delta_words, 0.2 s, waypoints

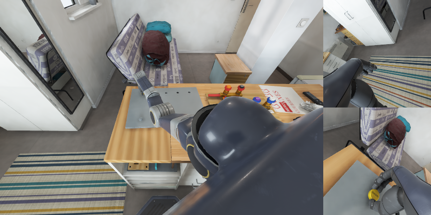R -144 618 713, 0 100 0, -8 0 100, 21, tips 15 28 124, 23 64 125, 6 64 125, -10 40 61, -21 39 55. L -507 484 -36, 0 100 0, 71 0 -71, 96, tips 15 12 123, 21 -106 124, 4 -106 125, -13 -107 122, -28 -104 102. Base. Head -45 48. Camera 1549, 0 74 67, 100 0 0

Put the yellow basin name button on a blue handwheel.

R right 6 up 23 near 2 tipaway 0 close 15t502515496i499493498m500493498r500500498l500500498 L right 0 B500500500
